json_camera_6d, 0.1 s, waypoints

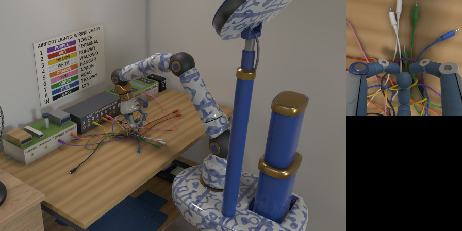R -163 60 1841, 26 90 36, -82 40 -40, 21, tips 0 -18 132, 15 9 133, 17 -10 97. Base. Camera 960, 4 -89 -46
{"arm": {"position": [-0.163, 0.060, 1.841], "rotation": [0.503, 0.189, -0.844, -0.823, 0.403, -0.400], "gripper": 0.021, "thumb": [0.000, -0.018, 0.132], "index": [0.015, 0.009, 0.133], "middle": [0.017, -0.010, 0.097]}, "base": [0.000, 0.000, 0.000]}

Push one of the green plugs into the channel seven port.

{"arm": {"position": [-0.135, 0.077, 1.823], "rotation": [0.503, 0.189, -0.844, -0.823, 0.403, -0.400], "gripper": 0.021, "thumb": [0.000, -0.018, 0.132], "index": [0.015, 0.009, 0.133], "middle": [0.018, -0.011, 0.095]}, "base": [0.000, 0.000, 0.000]}
